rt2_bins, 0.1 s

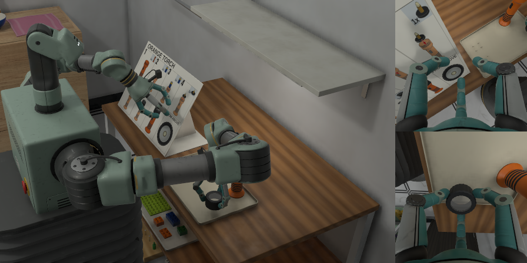R 463 -83 59, 0 0 -100, 89 -45 0, 52, tips 0 -33 146, 29 16 146, -30 17 146. L 453 270 188, 61 -29 -73, -15 -95 26, 51, tips 0 34 147, 29 -17 146, -29 -17 147. Base. Camera -176 -1074 1079, 42 72 -55, 88 -48 3

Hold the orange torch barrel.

0 135 131 146 128 128 140 189 128 128 128 128 128 128 128 128 128 131 119 125 115 131 134 134 128 128 128 128 128 128 128 128 128 128 128 128
